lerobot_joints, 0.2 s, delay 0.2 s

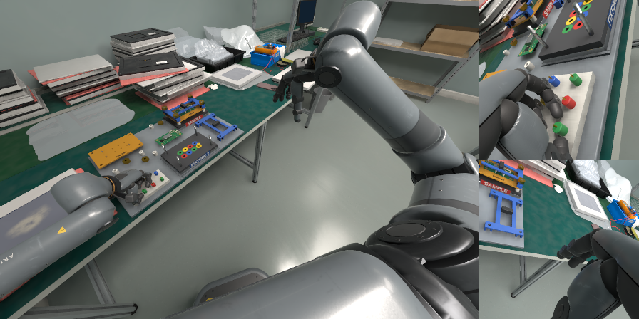R joints 25 71 3 133 67 -97 46, 505 -291 264, 0 0 -100, 100 0 0, 96, tips 17 -13 122, 29 106 123, 6 107 125, -18 107 121. L joints 13 75 -36 134 34 -56 51, 499 218 22, 3 0 -100, -97 26 -3, 12, tips 17 -26 108, 26 -66 109, 6 -44 75, -13 -40 66. Torso joints 524. Base. Camera 125 -23 526, 63 -19 -75, -29 -96 0
{"right_j1.pos": 25.1, "right_j2.pos": 70.9, "right_j3.pos": 2.9, "right_j4.pos": 132.7, "right_j5.pos": 66.9, "right_j6.pos": -97.0, "right_j7.pos": 45.6, "right_grip.pos": 100, "right_thumb_x.pos": 16.8, "right_thumb_y.pos": -12.7, "right_thumb_z.pos": 121.9, "right_index_x.pos": 29.1, "right_index_y.pos": 106.0, "right_index_z.pos": 123.5, "right_middle_x.pos": 5.6, "right_middle_y.pos": 107.0, "right_middle_z.pos": 124.6, "right_ring_x.pos": -18.0, "right_ring_y.pos": 106.8, "right_ring_z.pos": 121.1, "left_j1.pos": 12.9, "left_j2.pos": 75.3, "left_j3.pos": -36.4, "left_j4.pos": 133.6, "left_j5.pos": 34.1, "left_j6.pos": -55.6, "left_j7.pos": 50.7, "left_grip.pos": 12, "left_thumb_x.pos": 17.3, "left_thumb_y.pos": -26.3, "left_thumb_z.pos": 107.6, "left_index_x.pos": 25.7, "left_index_y.pos": -65.8, "left_index_z.pos": 109.2, "left_middle_x.pos": 5.6, "left_middle_y.pos": -43.6, "left_middle_z.pos": 75.0, "left_ring_x.pos": -13.1, "left_ring_y.pos": -40.0, "left_ring_z.pos": 66.4, "t1.pos": 523.8, "forward.pos": 0.0, "left.pos": 0.0, "turn_left.pos": 0.0}

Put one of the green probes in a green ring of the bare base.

{"right_j1.pos": 25.1, "right_j2.pos": 70.9, "right_j3.pos": 3.0, "right_j4.pos": 132.8, "right_j5.pos": 66.9, "right_j6.pos": -97.0, "right_j7.pos": 45.6, "right_grip.pos": 100, "right_thumb_x.pos": 16.8, "right_thumb_y.pos": -12.7, "right_thumb_z.pos": 121.9, "right_index_x.pos": 29.1, "right_index_y.pos": 105.9, "right_index_z.pos": 123.5, "right_middle_x.pos": 5.6, "right_middle_y.pos": 107.0, "right_middle_z.pos": 124.6, "right_ring_x.pos": -18.0, "right_ring_y.pos": 106.8, "right_ring_z.pos": 121.1, "left_j1.pos": 12.6, "left_j2.pos": 75.5, "left_j3.pos": -36.3, "left_j4.pos": 133.7, "left_j5.pos": 34.1, "left_j6.pos": -55.5, "left_j7.pos": 50.8, "left_grip.pos": 4, "left_thumb_x.pos": 17.3, "left_thumb_y.pos": -31.3, "left_thumb_z.pos": 107.6, "left_index_x.pos": 25.4, "left_index_y.pos": -58.2, "left_index_z.pos": 109.2, "left_middle_x.pos": 5.6, "left_middle_y.pos": -43.6, "left_middle_z.pos": 75.1, "left_ring_x.pos": -13.3, "left_ring_y.pos": -40.0, "left_ring_z.pos": 66.5, "t1.pos": 523.8, "forward.pos": 0.0, "left.pos": 0.0, "turn_left.pos": 0.0}
